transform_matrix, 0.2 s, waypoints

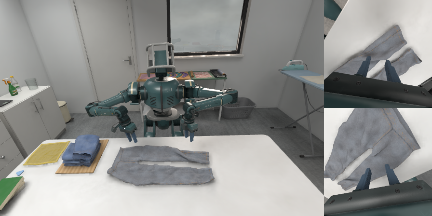R 398 -190 150, 6 23 -97, -55 -81 -22, 40. L 390 172 150, 3 4 -100, 87 50 5, 41. Base. Camera 1217 28 803, -89 -2 -46, -1 100 -4
right matrix: 0.833 -0.550 0.062 0.398 -0.548 -0.805 0.226 -0.190 -0.074 -0.222 -0.972 0.150; gripper: 0.040
left matrix: -0.497 0.867 0.033 0.390 0.868 0.496 0.038 0.172 0.017 0.048 -0.999 0.150; gripper: 0.041
base: 0.000 0.000 0.000

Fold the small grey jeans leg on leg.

right matrix: 0.749 -0.661 0.035 0.380 -0.655 -0.732 0.186 -0.199 -0.097 -0.162 -0.982 0.143
left matrix: -0.405 0.914 0.017 0.395 0.914 0.404 0.023 0.196 0.014 0.025 -1.000 0.143
